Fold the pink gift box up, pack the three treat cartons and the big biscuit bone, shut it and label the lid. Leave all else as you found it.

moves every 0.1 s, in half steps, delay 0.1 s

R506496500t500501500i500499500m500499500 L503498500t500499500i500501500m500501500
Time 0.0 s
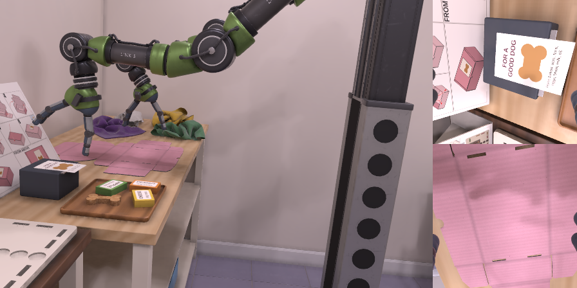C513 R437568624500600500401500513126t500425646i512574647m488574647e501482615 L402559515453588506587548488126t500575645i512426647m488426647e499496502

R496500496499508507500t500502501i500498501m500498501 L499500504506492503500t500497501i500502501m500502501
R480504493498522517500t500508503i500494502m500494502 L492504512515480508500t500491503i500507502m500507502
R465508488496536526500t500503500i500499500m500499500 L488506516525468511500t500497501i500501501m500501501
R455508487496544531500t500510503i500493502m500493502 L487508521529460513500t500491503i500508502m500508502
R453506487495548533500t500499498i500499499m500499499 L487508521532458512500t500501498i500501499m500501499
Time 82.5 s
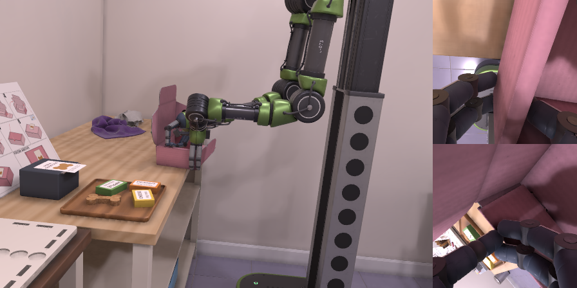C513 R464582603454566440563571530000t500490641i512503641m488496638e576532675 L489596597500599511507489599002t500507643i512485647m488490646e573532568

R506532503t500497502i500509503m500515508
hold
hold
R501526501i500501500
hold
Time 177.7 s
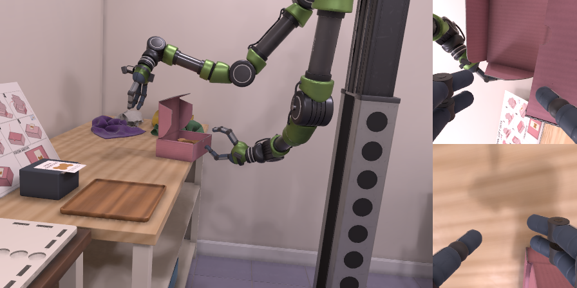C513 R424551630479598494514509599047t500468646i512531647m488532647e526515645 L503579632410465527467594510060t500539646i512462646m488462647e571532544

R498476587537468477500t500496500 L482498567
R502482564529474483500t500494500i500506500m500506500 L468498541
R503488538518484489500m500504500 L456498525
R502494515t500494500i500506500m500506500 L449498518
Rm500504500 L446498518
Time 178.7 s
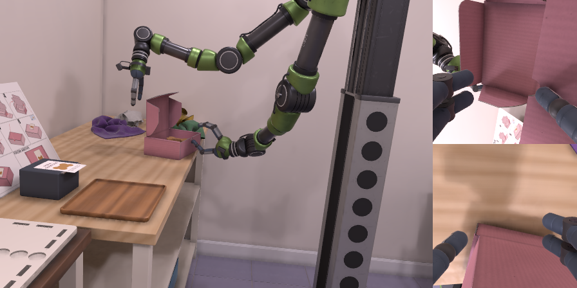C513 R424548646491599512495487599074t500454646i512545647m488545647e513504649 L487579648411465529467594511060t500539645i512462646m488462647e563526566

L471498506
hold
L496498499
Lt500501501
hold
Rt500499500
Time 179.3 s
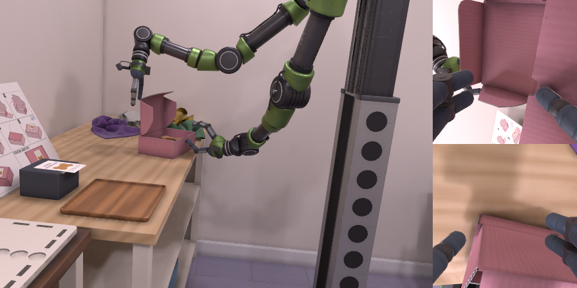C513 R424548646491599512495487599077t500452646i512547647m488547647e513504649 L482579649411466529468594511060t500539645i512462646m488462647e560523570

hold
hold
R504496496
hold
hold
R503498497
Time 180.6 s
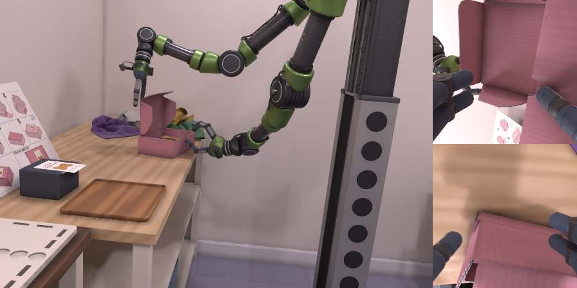C513 R427548647489599513495487599085t500448646i512551647m488551647e516506649 L482579649411466529468594511061t500540645i512462646m488462647e560523571

R550510499503498508500
R555512493508490512500 L501498496
R560516490511482518500
R564518485511480523500
R566522484510482531500
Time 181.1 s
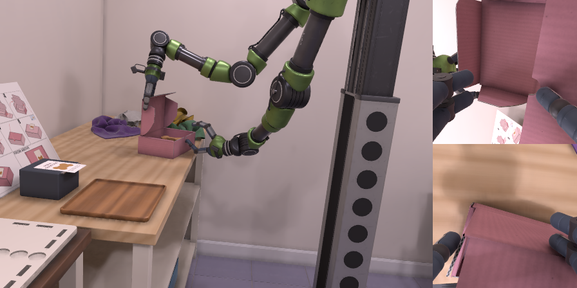C513 R436551647480597516491482598087t500447646i512552647m488551647e527516648 L482579649411466529468594511061t500540645i512462646m488462647e560523570

R564526482506488535500 Lt500500501
R564532482505492539500
R559532483502496537500
R553534483503498532500
R543532485504498528500
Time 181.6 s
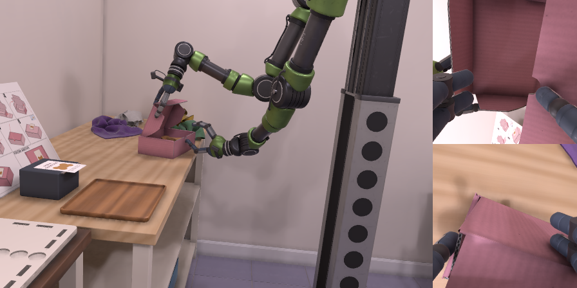C513 R447556643457588518489475596088t500447646i512552647m488552647e550527645 L482579649411466529468594511061t500539646i512462646m488462647e560523570

R536532487504498525500t500500499m500499500
R524524492t500502500i500499500m500498500
R515514495t500506500i500496500m500495500
Lt500500499
hold
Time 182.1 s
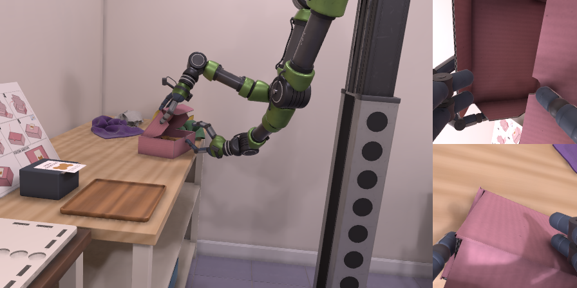C513 R453561642446582519491472596085t500449646i512550647m488553646e565531644 L482579649411466529468594511060t500539646i512462646m488462647e560523570

Ri500498500m500494500
hold
Rt500501500
Rm500496501
R500500497494508500500 Lt500501501i500499500m500499500
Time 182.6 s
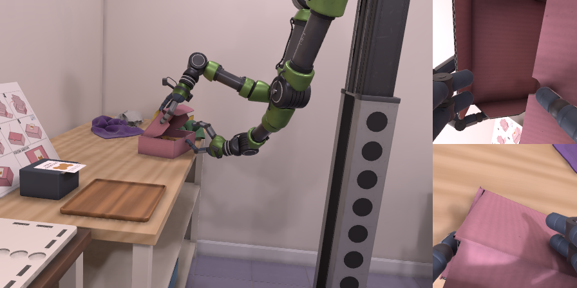C513 R453561642446582519491472596081t500451646i512547647m488552646e565531644 L482579649411466529468594511060t500539645i512462646m488462647e560523570

R497500497484522497500t500501500 L503498497500500503500
R496500499473536494500t500499500m500496500 L503498497502502504500t500502500i500498500m500498500
R493500499467544492500 L501498496502502507500t500502500
R493502502459546492500i500501500 L501498496502502507500t500503500i500498500m500498500
R490506508447546490500m500498500 L500496497t500503500
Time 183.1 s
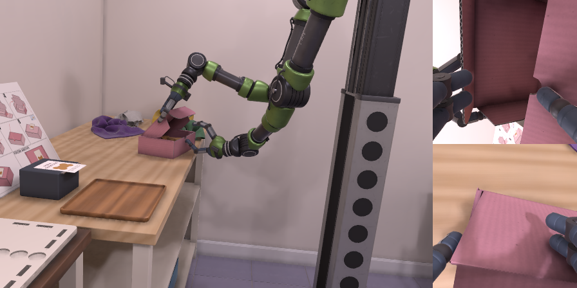C513 R452561642451586517508485598082t500450646i512547647m488551646e564531644 L482579649412464530466593512063t500540645i512460646m488460647e559523571

R492510512440540492500m500497501 L499496499500500500500t500501500i500501500m500501500
R492514515444532493500 L496494499497500489500i500501500m500501500
R496514513459524495500 L492494500495500479500t500499500
R498512509474516499500m500498500 L492494500492500474500t500493500i500506500m500506500
R500510503t500501500i500499500m500499500 L490494502492500474500t500486498i500511499m500511499
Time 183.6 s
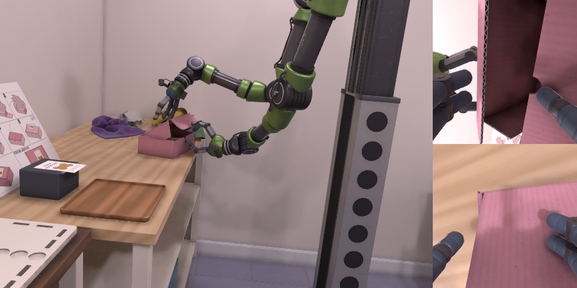C513 R451564644458591498531516594081t500450646i512548647m488549647e563531646 L481578649410469530471595510062t500540645i512461646m488461647e560524568

Rt500505500i500497500m500497500 L490496502492502474500t500477495i500518497m500518497
R501504499t500509500i500493500m500494500 L493498502492502474500t500480495i500516497m500516497
R503504500t500511500i500491500m500492500 L494502500490500469500t500506502i500498501m500498501
R501504501t500511499i500491499m500491500 L494504500487500461500t500516504i500489502m500489502
R501504501500500503500t500496500i500502500m500499500 L494512500483500444500i500486503m500486503
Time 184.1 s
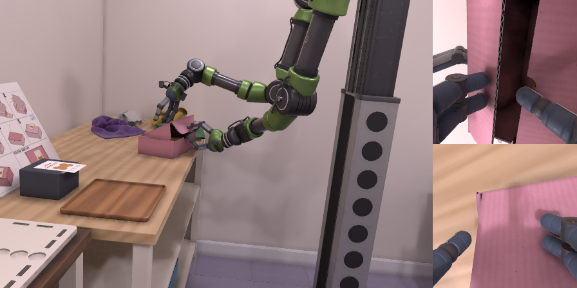C513 R450565645458591496533519592065t500460646i512541647m488543647e563531646 L479579649406489532489599503033t500524643i512474645m488474645e562528560

R502508504502500504500t500496500i500502500m500499500 L493518502478500429500i500489501m500489501
R502510504502500504500 L493516505476502425500
R503512505502500504500t500501500i500499500m500499500 L496512507478502429500
R506514505t500506500i500496500m500497500 L500510506480502436500m500499500
R509516505500500503500t500511499i500492500m500493500 L506510503483502444500i500501500m500501500
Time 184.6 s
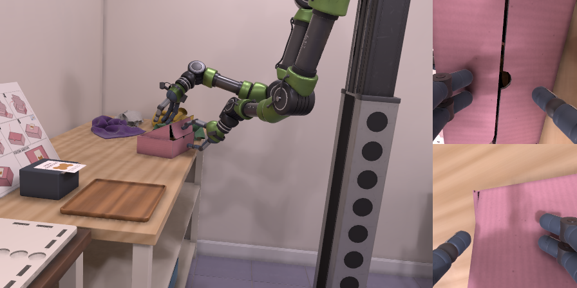C513 R450566646456590497533519593065t500458645i512541647m488540646e564531646 L478583649411534530533594489058t500535645i512461647m488461647e560528559

R512520505t500519496i500485498m500487498 L517510496486502455500i500504500m500502500
R513526504t500519495i500484497m500485498 L526508489490500467500i500505500m500505500
R517536499t500515497i500486498m500486499 L537494468m500505500
R521542497t500492503i500503501m500504503 L542478447m500504500
R521540497m500510504 L535466422
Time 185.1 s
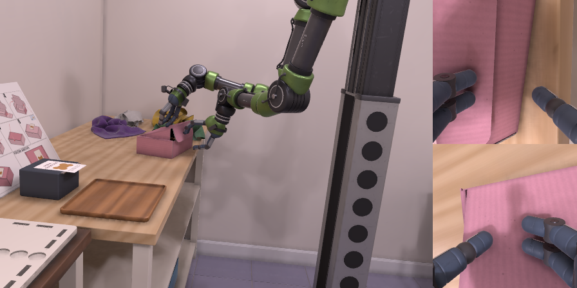C513 R452571647455589497532519593025t500481641i512523644m488523644e566531646 L482584647423558526555582482054t500535645i512465647m488464646e557526562

R520540499i500508502m500513504 L521462408
R514536499m500512503 L504468412
R508528500m500510502 L495476428
Rm500511502 L492486455
R506520500m500512502
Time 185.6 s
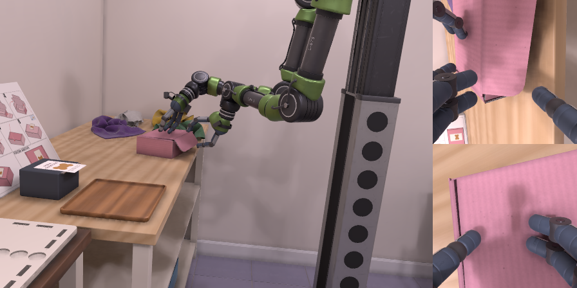C513 R454576647454589498532519593045t500468645i512531647m488528646e569532645 L485578632423559526555581481053t500535645i512465647m488466647e564530548

Rm500513502
R505518497m500515503
Rm500516503 L501498499
Rm500517504
R505514497m500518504
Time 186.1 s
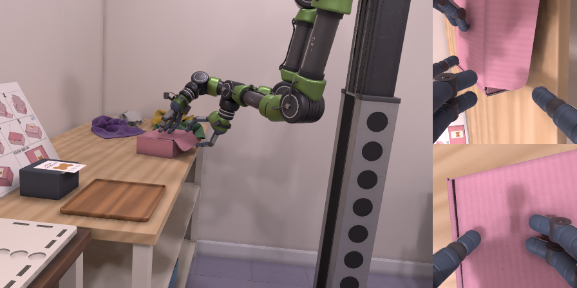C513 R454576647455589498532519593044t500468645i512531647m488527645e569532645 L485578630423558526555581481053t500535645i512465647m488466647e564531547

R503506494499496499500m500519504 L503498503
R500496494499492499500m500520504 L503496508
R496480496m500520503 L504486525502500507500
R493464499m500519502 L504480541504498514500
R489452503m500515501 L500478557507496519500
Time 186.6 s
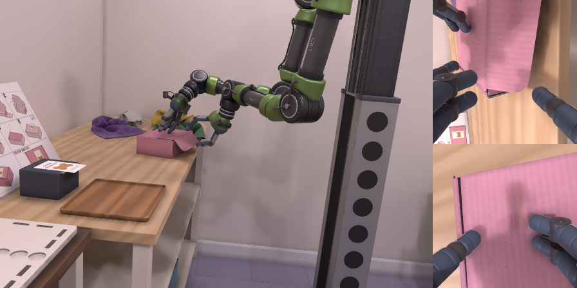C513 R454575646456590497530518594050t500468645i512531647m488538648e568532646 L485577632422557526554582482053t500535645i512465647m488466647e564531547

R488444505499498501500m500505500 L496482561507494522500
R485450505m500499500 L489490552507496522500
R486460504m500496500 L485496540505496518500
Rm500493499 L487502523
R496486499m500491499
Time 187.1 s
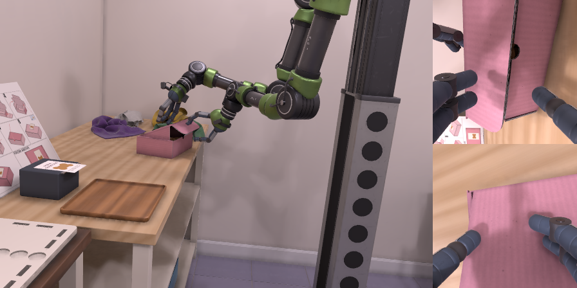C513 R451566647455589495529519594053t500468645i512531647m488544648e565531646 L483574642414545525543589487053t500535645i512465647m488466647e563529553

Rm500491499
Rm500492499
Rm500494499
hold
hold
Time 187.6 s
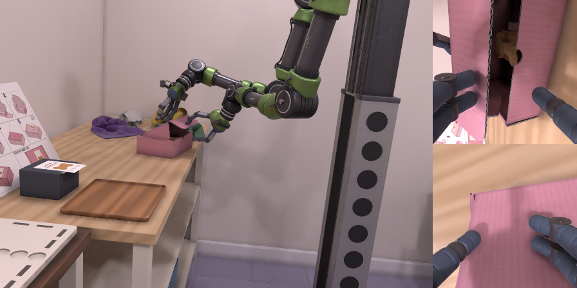C513 R450565647455589495529519594047t500468645i512531647m488533647e564531647 L482574644414544525542590487053t500535645i512465647m488466647e562529555

hold
R474500508499494489500
R444502520502486477500
R417514536504478466500
R406530547505474459500
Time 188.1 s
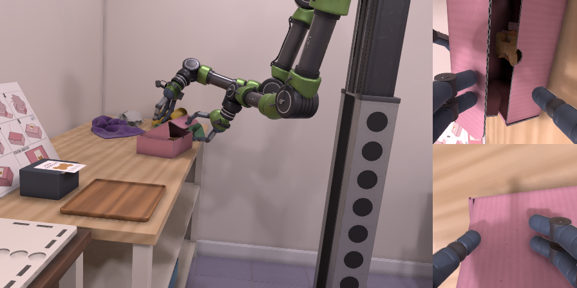C513 R446565649461592494526517595047t500468645i512531647m488532647e558530648 L482574643414544525542590487053t500535645i512465647m488466647e562529555

R409544550503474457500
R426560544502476462500 L501498499
R446574533503480470500
R480576517502488480500
R504566504 L503498497
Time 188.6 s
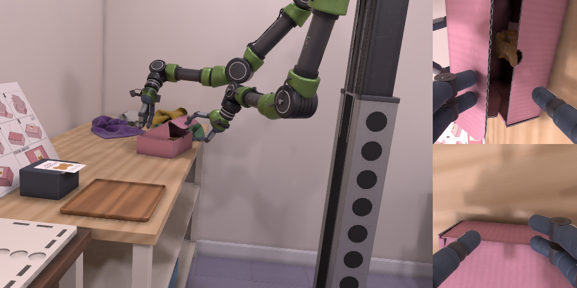C513 R430577658487599491514510599047t500468645i512531647m488532647e525513657 L482574644414544525542590487053t500535645i512465647m488466647e562529555

R517546496 L493504499
R514524496 L482512505
L472520507
L467522510
L466524507
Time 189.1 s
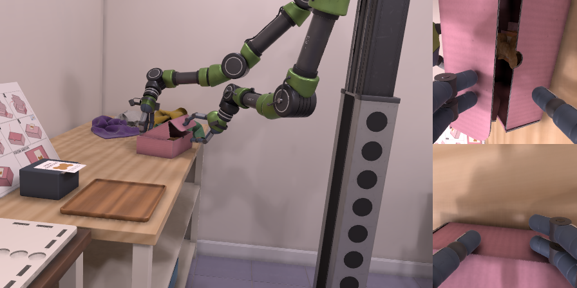C513 R432584658490599492513510599047t500468645i512531647m488532647e520509659 L479576645414544526542590487053t500535645i512466647m488466647e561528556

L468520506
L478514504
hold
hold
Rt500499500
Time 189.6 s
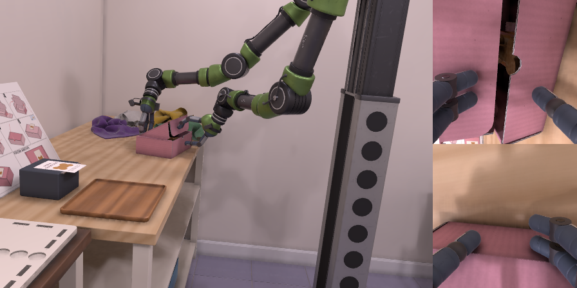C513 R431584658490599492513510599047t500467645i512531647m488532647e520509659 L474580646414544526542590487053t500535645i512466647m488466646e558527560

hold
hold
L501506499500498497500
L503514497500498494500
L504520498500498492500m500499500
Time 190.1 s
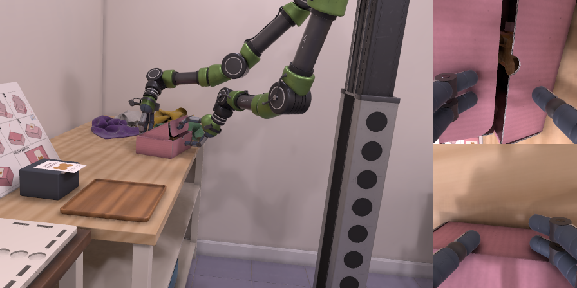C513 R431584658490599492513510599047t500467645i512531647m488532647e520509659 L474580646414544525542590487053t500535645i512466647m488466646e558527560

L504522498498500490500
L503524497498500490500i500499500
L504522496497500492500
L503516497m500500501
L503508497
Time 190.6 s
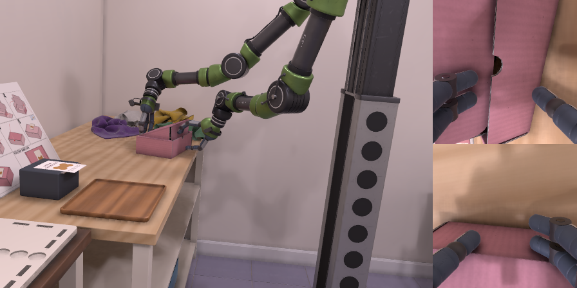C513 R431584658490599492513510599047t500467645i512531647m488532647e520509659 L475585646416549524547587486053t500535645i512466646m488466646e557526561

hold
hold
R500476497 Lm500499500
R499454499501500501500
R507428493501506511500
R526414483500512521500
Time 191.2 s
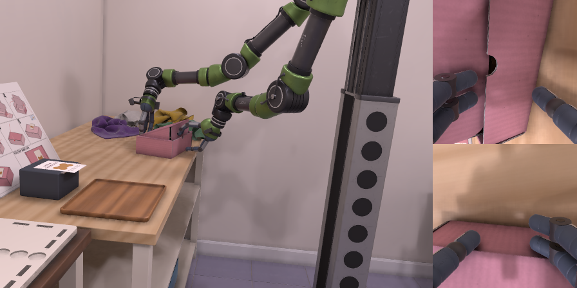C513 R431582658490599492513510599047t500467645i512531647m488532647e521509659 L475586646417550524548587486053t500535645i512465646m488466647e557526561

R558422466497520533500
R587434451496524540500
R599458444495526544500
R598482445495526541500 L505498497
R581508457496520534500 L515496492
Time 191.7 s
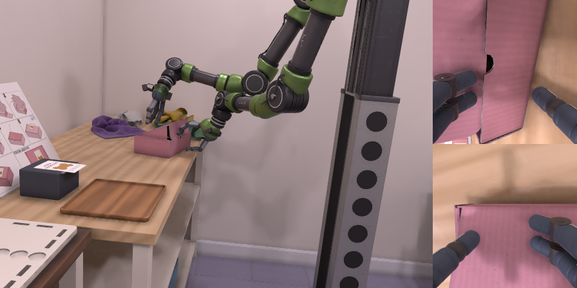C513 R441569653470595493522514597048t500467645i512531647m488532647e545525652 L475586646417550524548587486053t500535645i512465646m488465647e557526561

R555530472 L532492483
R532544486 L541480464
R518550492 L541466443
R510546495 L529458432
R507534495m500501500 L516462434
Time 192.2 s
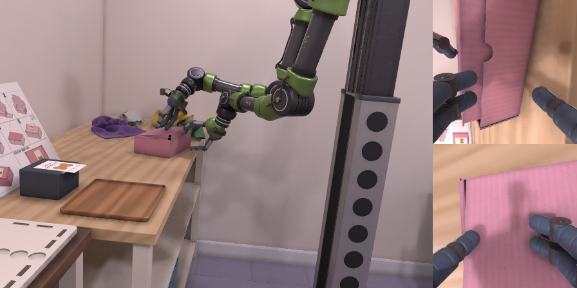C513 R451574647456589495528519594047t500467645i512531647m488531646e565531646 L480583641417550524548587486053t500535645i512465646m488465647e560529556

R505524497 L507474447
Rm500502501
hold
hold
Rm500503502
